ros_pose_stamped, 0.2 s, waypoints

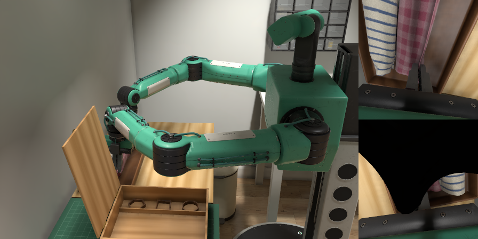R 700 -67 832, 6 13 -99, 100 -1 6, 3. L 700 107 831, 7 14 -99, -100 0 -7, 4. Base. Camera 340 1185 1575, 10 -89 -44, -99 -10 -2
right_pose: {position: {x: 0.6996, y: -0.0665, z: 0.8319}, orientation: {x: -0.707, y: -0.704, z: -0.070, w: 0.025}}
right_gripper: {position: 0.0027}
left_pose: {position: {x: 0.7002, y: 0.1069, z: 0.8308}, orientation: {x: -0.706, y: 0.703, z: 0.024, w: 0.076}}
left_gripper: {position: 0.0037}
base: {forward: 0.0000, left: 0.0000, turn_left: 0.000}

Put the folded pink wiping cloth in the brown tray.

right_pose: {position: {x: 0.6798, y: -0.0691, z: 0.8116}, orientation: {x: -0.707, y: -0.704, z: -0.069, w: 0.026}}
right_gripper: {position: 0.0000}
left_pose: {position: {x: 0.6805, y: 0.1066, z: 0.8130}, orientation: {x: -0.707, y: 0.703, z: 0.025, w: 0.076}}
left_gripper: {position: 0.0061}
base: {forward: 0.0001, left: -0.0001, turn_left: 0.000}
